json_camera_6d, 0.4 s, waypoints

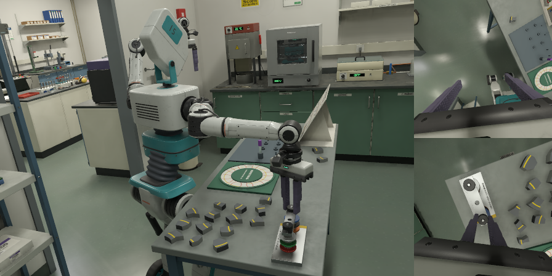R 274 225 1079, 10 94 32, -65 -18 73, 28. L -113 -411 1975, 10 94 32, 72 16 -68, 128. Base. Camera 1519, -10 -94 -32
{"right": {"position": [0.274, 0.225, 1.079], "rotation": [-0.751, 0.282, -0.597, -0.653, -0.184, 0.735], "gripper": 0.028}, "left": {"position": [-0.113, -0.411, 1.975], "rotation": [0.686, -0.301, 0.663, 0.721, 0.156, -0.675], "gripper": 0.128}, "base": [0.000, 0.000, 0.000]}

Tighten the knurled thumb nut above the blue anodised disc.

{"right": {"position": [0.274, 0.225, 1.079], "rotation": [-0.958, 0.176, -0.229, -0.272, -0.285, 0.919], "gripper": 0.019}, "left": {"position": [-0.113, -0.411, 1.975], "rotation": [0.686, -0.301, 0.663, 0.721, 0.156, -0.675], "gripper": 0.128}, "base": [0.000, 0.000, 0.000]}
